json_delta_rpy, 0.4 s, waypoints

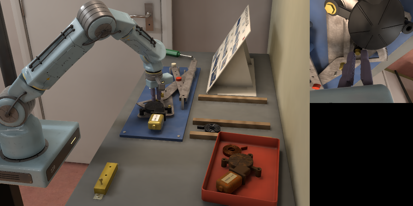R 471 324 53, 0 0 -100, -74 -67 0, 12. Base. Camera 768 -1007 727, -19 87 -46, 98 20 -4

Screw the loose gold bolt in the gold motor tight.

{"arm": {"position": {"x": 1.8, "y": -1.2, "z": -0.2}, "rotation": {"roll": 0.0, "pitch": 0.0, "yaw": 23.8}, "grip": 0.01}}
